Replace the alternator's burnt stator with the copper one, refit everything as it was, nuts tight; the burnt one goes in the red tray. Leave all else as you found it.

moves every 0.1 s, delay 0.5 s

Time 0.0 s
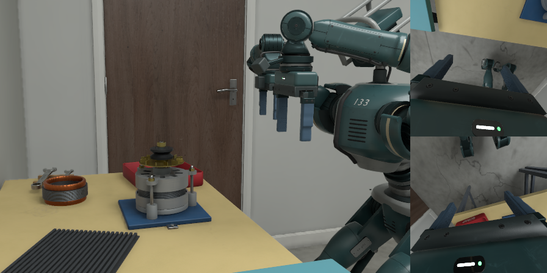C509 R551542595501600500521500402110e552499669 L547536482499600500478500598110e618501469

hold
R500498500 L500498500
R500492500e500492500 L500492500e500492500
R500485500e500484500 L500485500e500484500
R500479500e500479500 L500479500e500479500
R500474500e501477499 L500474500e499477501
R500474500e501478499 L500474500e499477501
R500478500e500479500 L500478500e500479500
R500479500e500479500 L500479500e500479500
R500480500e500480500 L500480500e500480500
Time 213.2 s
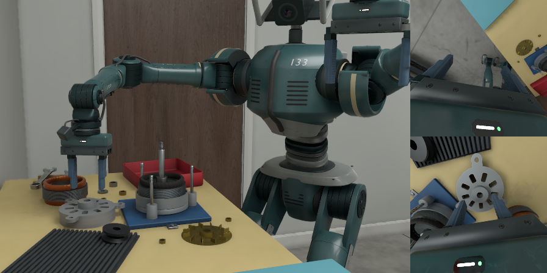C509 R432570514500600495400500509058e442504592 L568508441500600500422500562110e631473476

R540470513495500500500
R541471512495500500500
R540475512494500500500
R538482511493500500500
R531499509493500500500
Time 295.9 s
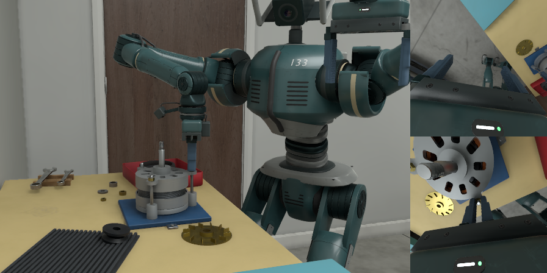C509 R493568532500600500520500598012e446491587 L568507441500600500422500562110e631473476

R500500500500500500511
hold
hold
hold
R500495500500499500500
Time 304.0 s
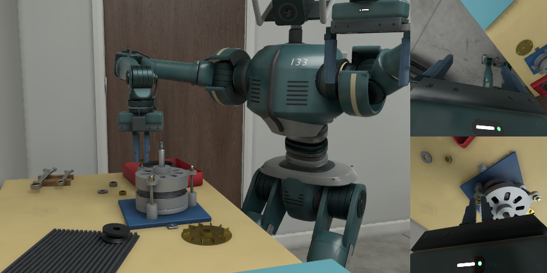C509 R460566540500600500600500499012e440503612 L568508441500600500422500562110e631473476

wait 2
R500501500500522500500e500498501
R500501500500544500500
R500501500500554500500
R500501500499555500500e500499501
R500501500499555500500
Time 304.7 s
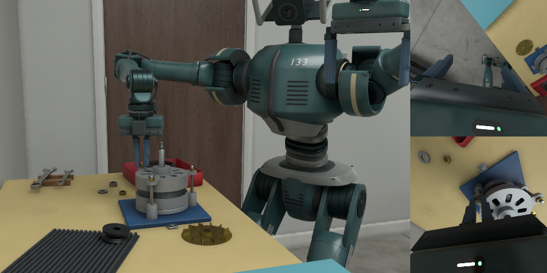C509 R460568540500600500600500499012e440504612 L568508441500600500422500562110e631473476

R500501500500554499500e500498501
R500501500500554499500
R500501500500555499500
R500501500499554500500e500499501
R500501500499554500500
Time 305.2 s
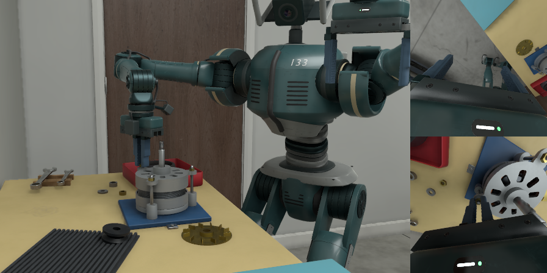C509 R460568540500600500568500426012e440503611 L568507441500600500422500562110e631473476

R500501500500555499500
R500501500500554499500e500498501
R500501500499554500500
R500501500499554500500
R500501500499555499500e501498499
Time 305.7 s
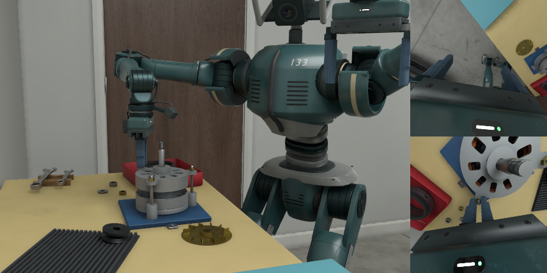C509 R460568540500600500474500403012e440502611 L568507441500600500422500562110e631473476

R500501500500554499500
R500501500500554499500
R500501500500554500500
R500501500500555500500e500498499
R500500500500554499500
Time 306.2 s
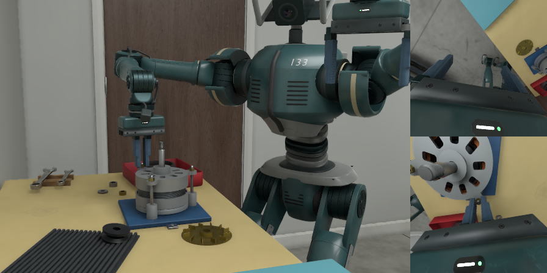C509 R460568540500600500405500470012e440502611 L568508441500600500422500562110e631473476

R500500500500555499500
R500500500499555500500
R500500500499554500500e501496499
R500500500499554499500
R500500500500554499500
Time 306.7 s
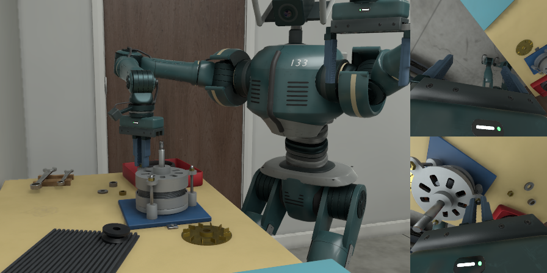C509 R460568540500600500424500565012e440501611 L568507441500600500422500562110e631473476

R500500500500554499500
R500500500500554499500
R500500500500550500500e500496501
R500500500500533500500
hold
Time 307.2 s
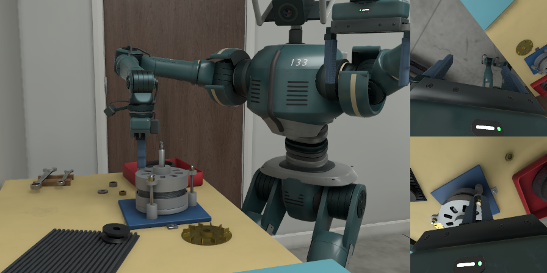C509 R460568540500600500514500599012e440500611 L568508441500600500422500562110e631473476

hold
R500500500500500500500
hold
R500500500500500500510
R500500500500500500508
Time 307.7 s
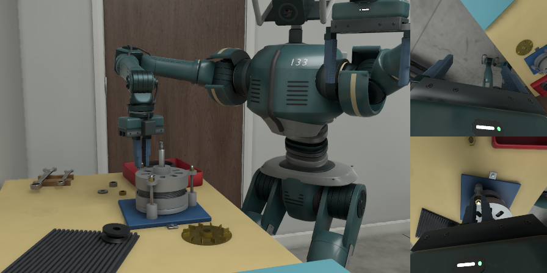C509 R460568540500600500580500560012e440499611 L568507441500600500422500562110e631473476

hold
hold
R500500500500496500500
R500500500500478500500
R500500500500458500500
R500500500500448500500
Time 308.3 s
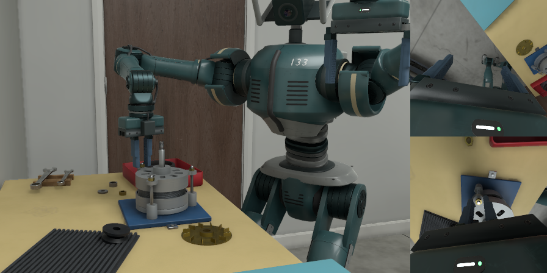C509 R460568540500600500580500560020e440499611 L568508441500600500422500562110e631473476

R500500500500445501500e500499501
R500500500500445501500
R500499500500445500500
R500500500500446500500
R500500500500446501500e500500500
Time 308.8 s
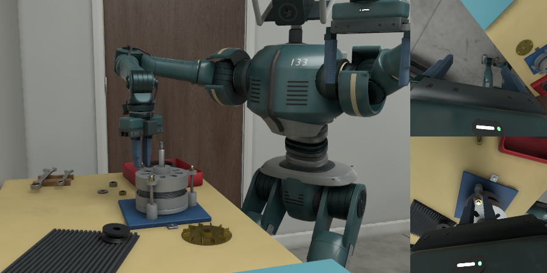C509 R460568540500600500549500587020e440501611 L568508441500600500422500562110e631473476

R500500500500445501500
R500500500500446500500
R500500500501446500500
R500499500500446501500e500500500
R500500500500446501500
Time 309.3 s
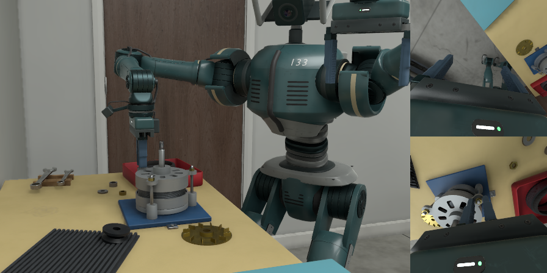C509 R460568540500600500453500588020e440501611 L568508441500600500422500562110e631473476

R500500500500446500500
R500501500501445500500e500500500
R500500500500445500500
R500499500500445500500
R500500500500447500500
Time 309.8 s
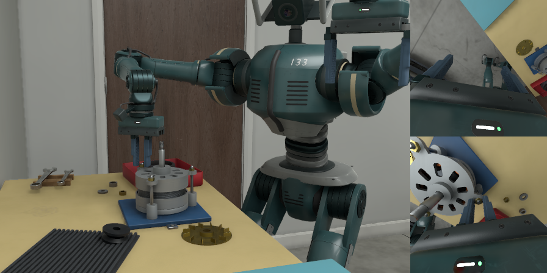C509 R460568540500600500400500507020e440502612 L568508441500600500422500562110e631473476

R500500500500446501500e500498500
R500500500500446501500
R500500500500446500500
R500501500501445500500
R500500500500445501500
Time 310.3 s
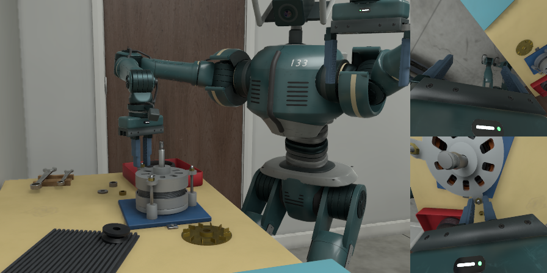C509 R460568540500600500441500419020e440503612 L568508441500600500422500562110e631473476

R500500500500446501500e500499500
R500500500501446500500
R500499500501450500500
R500500500500468500500
R500500500
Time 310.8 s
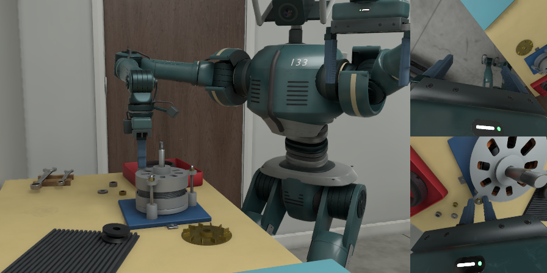C509 R460568540500600500537500407020e440503612 L568508441500600500422500562110e631473476

hold
R500500500500500500500
hold
hold
R500500500500500500480
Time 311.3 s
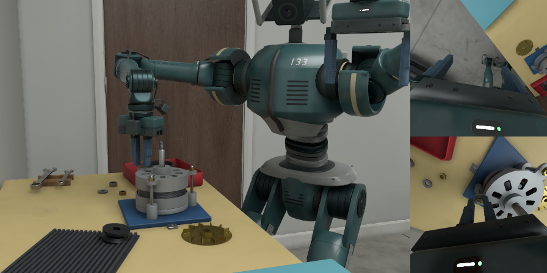C509 R460568540500600500592500460020e440504612 L568508441500600500422500562110e631473476

hold
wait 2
R500500500500504500500
R500500500500523500500
R500500500500543500500e501495498
R500500500500552500500
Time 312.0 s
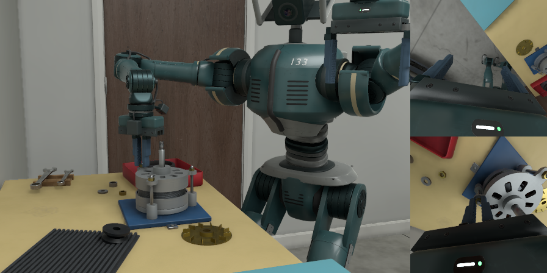C509 R460568540500600500592500461013e440504612 L568508441500600500422500562110e631473476

R500500500500554500500
R500500500500555500500
R500500500500554499500
R500500500499554499500e500499502
R500500500499554500500
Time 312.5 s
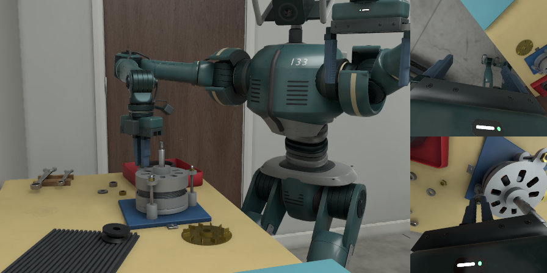C509 R460568540500600500568500426012e440502611 L568508441500600500422500562110e631473476

R500500500500555500500
R500500500500554500500e500497501
R500500500500555500500
R500500500500554500500
R500500500499554500500
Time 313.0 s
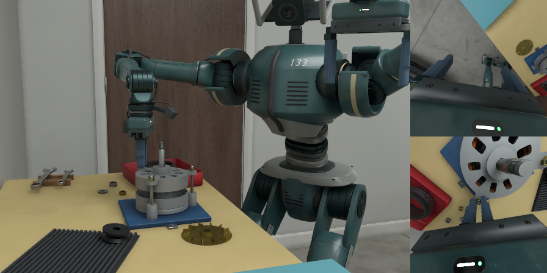C509 R460568540500600500474500403012e440502611 L568507441500600500422500562110e631473476

R500500500499554500500e500497502
R500500500499555499500
R500500500500554499500
R500500500500554499500
R500500500500555500500e500496501
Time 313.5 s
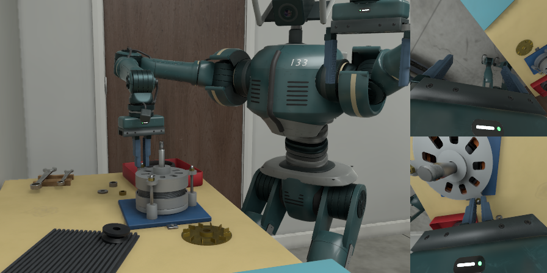C509 R460568540500600500405500470012e440502611 L568508441500600500422500562110e631473476

R500500500500555500500
R500500500500555500500
R500500500499554500500
R500500500499554499500e501497500
R500500500499554499500
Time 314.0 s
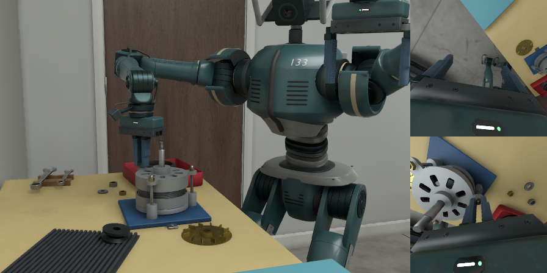C509 R460568540500600500424500565012e440501611 L568508441500600500422500562110e631473476

R500500500500555500500
R500500500500555500500
R500500500500551499500
R500500500500532499500
R500500500500512500500e500497500
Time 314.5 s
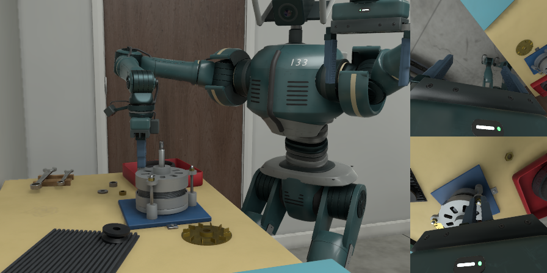C509 R460568540500600500524500597012e440500611 L568508441500600500422500562110e631473476

hold
hold
R500500500500500500510
R500500500500500500508
hold
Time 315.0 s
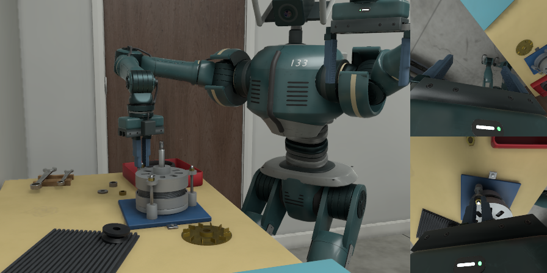C509 R460568540500600500580500559012e440500611 L568508441500600500422500562110e631473476

hold
R500500500500496500500
R500500500500477500500
R500500500500457500500
R500500500500448500500e500500501
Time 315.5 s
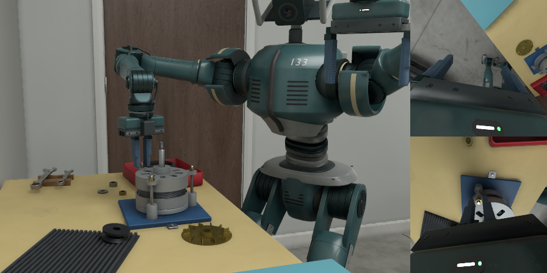C509 R460568540500600500581500559020e440500611 L568508441500600500422500562110e631473476

R500500500500447501500
R500500500500446501500
R500500500500446500500
R500500500500446500500e500500501
R500500500500445500500
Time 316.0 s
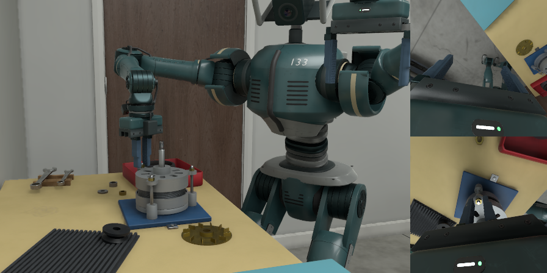C509 R460568540500600500549500587020e440500611 L568508441500600500422500562110e631473476

R500500500500445501500
R500501500500446501500
R500500500500446500500e500499500
R500500500501446500500
R500500500500446501500
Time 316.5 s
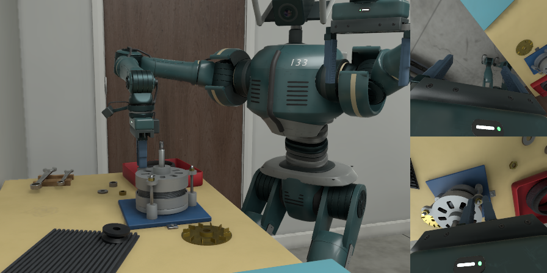C509 R460568540500600500453500588020e440501611 L568508441500600500422500562110e631473476

R500500500500446501500
R500500500500446500500
R500500500500445500500e500500501
R500500500500446500500
R501499500500445500500
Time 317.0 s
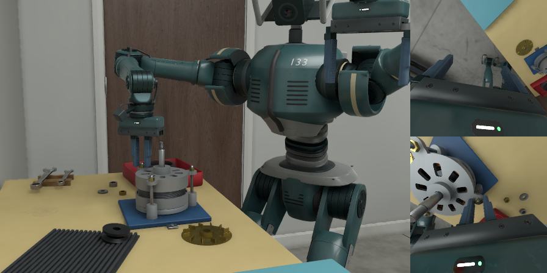C509 R460568540500600500400500508020e440502611 L568507441500600500422500562110e631473476

R500500500501446500500e500499499
R500500500500446501500
R500500500500446501500
R500500500500445500500
R500500500500446500500e500500500
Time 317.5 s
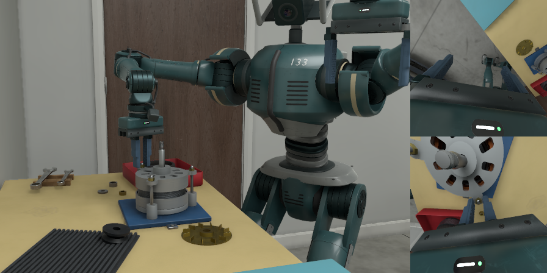C509 R460568540500600500449500414020e440503612 L568508441500600500422500562110e631473476

R500500500501446501500
R500500500501446501500
R500500500500449500500
R500500500500468500500
R500500500500488500500
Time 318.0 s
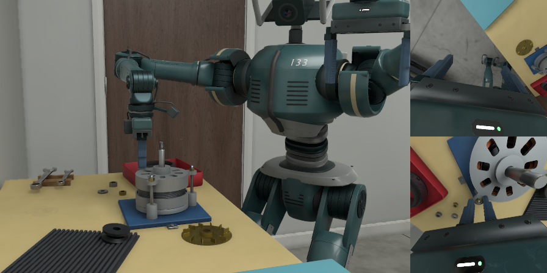C509 R460568540500600500536500407020e440503612 L568508441500600500422500562110e631473476

hold
hold
R500500500500500500480
hold
hold
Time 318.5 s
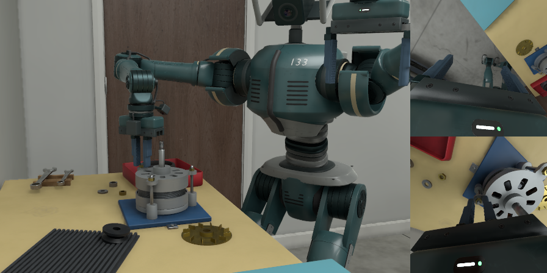C509 R460568540500600500591500459020e440504611 L568508441500600500422500562110e631473476

R500500500
R500500500500504500500
R500500500500523500500e500496501
R500500500500543500500
R500500500500552500500
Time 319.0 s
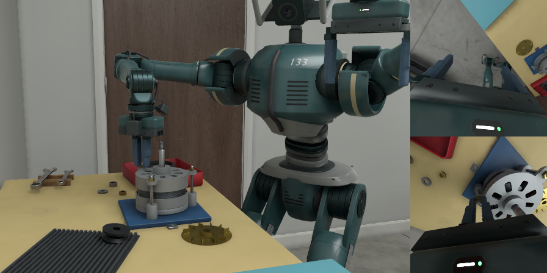C509 R460568540500600500592500460013e440504612 L568508441500600500422500562110e631473476

R500500500500553500500
R500500500499554500500e500498502
R500500500499555499500
R500500500499555499500
R500500500500554499500e500498501
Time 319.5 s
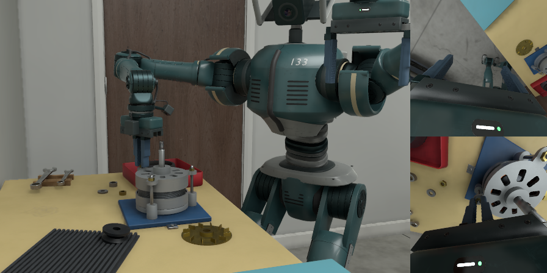C509 R460568540500600500567500426012e440503611 L568508441500600500422500562110e631473476

R500500500500555500500
R500500500500555500500
R500500500500554500500e500498501
R500500500500554500500
R500500500499554500500
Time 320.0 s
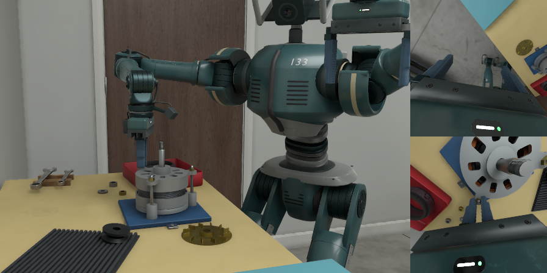C509 R460568540500600500474500403012e440503611 L568508441500600500422500562110e631473476

R500500500499554500500e500499501
R500500500500554499500
R500500500500555499500e500497501
R500500500500554500500
R500500500500554500500
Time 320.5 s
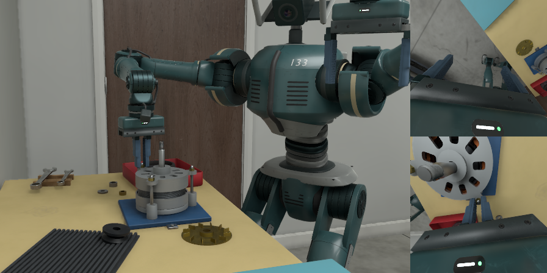C509 R460568540500600500404500471012e440502611 L568508441500600500422500562110e631473476

R500500500500555500500e500498500
R500500500499555500500
R500500500499554500500
R500500500500554499500e500498501
R500500500500554499500
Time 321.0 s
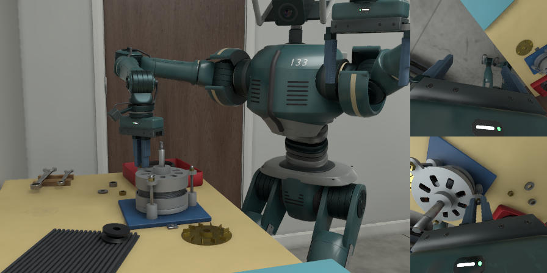C509 R460568540500600500424500565012e440501611 L568508441500600500422500562110e631473476

R500500500500554500500
R500500500500554500500
R500500500499551500500e501496499
R500500500499533500500
hold
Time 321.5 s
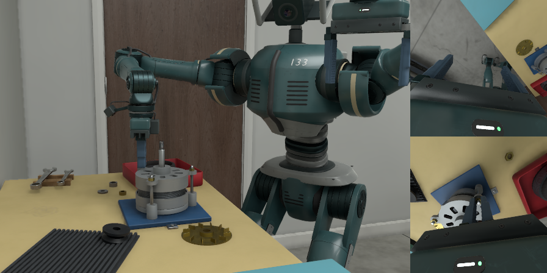C509 R460568540500600500514500599012e440500611 L568508441500600500422500562110e631473476

hold
R500500500500500500500
hold
R500500500500500500510
R500500500500500500508
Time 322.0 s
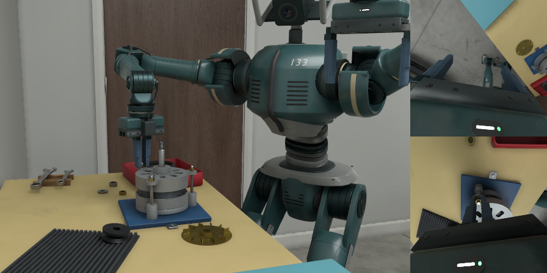C509 R460568540500600500580500560012e440499611 L568508441500600500422500562110e631473476

hold
hold
R500500500500496500500
R500500500500478500500
R500500500500459500500
R500500500500449500500
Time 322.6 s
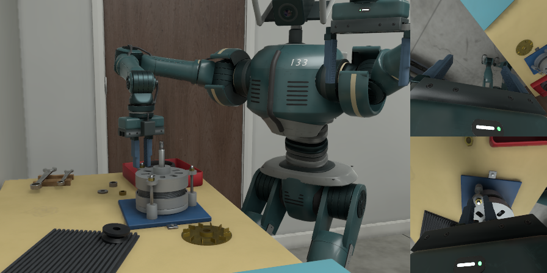C509 R460568540500600500580500559020e440499611 L568508441500600500422500562110e631473476

R500500500500447500500
R500500500500447501500e500500500
R500500500500447501500
R500500500500447501500
R500501500501448500500e500500499
